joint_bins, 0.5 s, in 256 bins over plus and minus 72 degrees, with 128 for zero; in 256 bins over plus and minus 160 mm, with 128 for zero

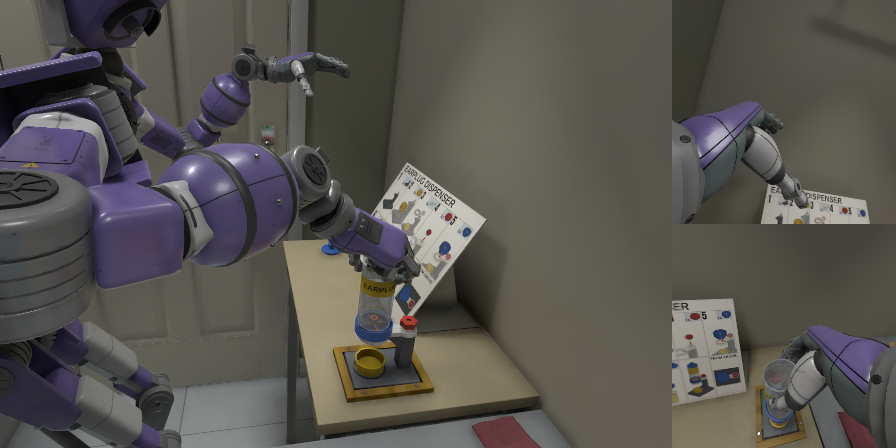R joints 129 102 -111 135 -133 56 -81, 431 -357 215, 34 37 -87, 74 -68 0, 50, tips 15 13 124, 24 78 126, 6 78 126, -10 42 56. L joints 65 37 -6 116 64 -55 47, 563 139 452, 37 -83 -42, -85 -11 -52, 96, tips 15 12 123, 21 -106 124, 4 -106 125, -13 -107 122. Torso joints 448. Base. Camera 102 -815 532, 43 81 -40, 89 -45 6

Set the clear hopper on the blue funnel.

126 127 125 127 123 125 131 92 129 128 128 128 128 128 128 128 128 128 129 127 128 128 128 128 128 128 128 255 128 128 128 128 128 128 128 128 128 128 128 128 128 128 128 128
